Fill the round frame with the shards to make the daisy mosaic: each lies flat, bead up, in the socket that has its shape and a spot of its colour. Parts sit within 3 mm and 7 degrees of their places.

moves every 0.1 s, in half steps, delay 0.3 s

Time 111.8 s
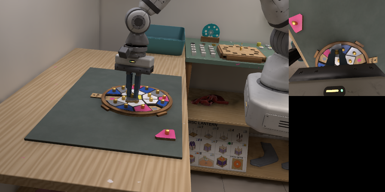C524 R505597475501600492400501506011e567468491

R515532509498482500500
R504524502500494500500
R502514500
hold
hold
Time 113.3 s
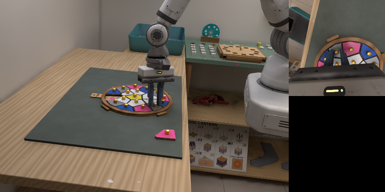C524 R518607481504599490406500465024e564470493

R502476498
R503464490500502500500
R505460475502504500508
R512468440504508500500
R518482406506512501500
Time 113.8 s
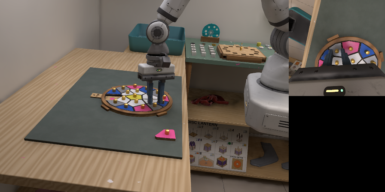C524 R518603481504599490406500465024e567467493

R523494377508516503500
R527500369510516503500
R525504373508516503500
R522508385508516503500
R516514420504512502500
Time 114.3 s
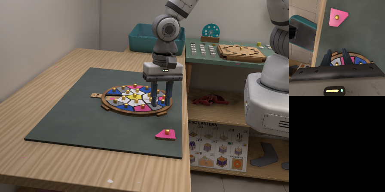C524 R522599457502600496403501475032e573465479

R507520455502506500500
R502520484500502500500
R500516496
hold
hold
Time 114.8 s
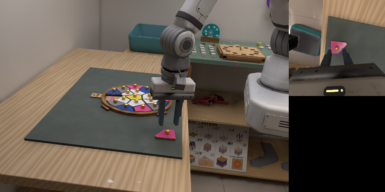C524 R526603439500600500401500483032e573469468

R500500500
hold
R500502500
R500512502
R500522502
R500524502
R498520500500500500468
